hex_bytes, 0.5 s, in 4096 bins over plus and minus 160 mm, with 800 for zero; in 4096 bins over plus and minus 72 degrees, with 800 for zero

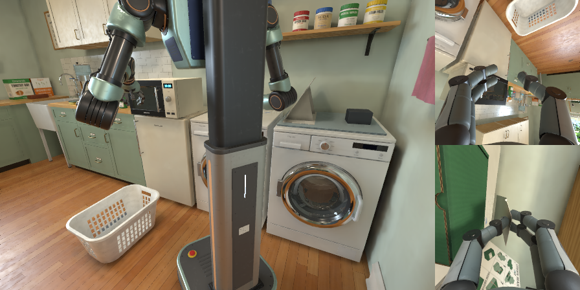R 178 192 1428, 19 13 97, -16 -97 16, 0, tips 0 -5 144, 12 11 147, -12 5 147. L -432 141 1028, -23 74 64, -91 7 -40, 34, tips 0 26 145, 12 -25 146, -12 -25 147. Base. Camera 1195, -1 35 94, 100 3 0

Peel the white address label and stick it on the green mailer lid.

7F47FE817800800800FFF800800800800800800800800800800800800800800800BA8800800800800800800800800800800800800
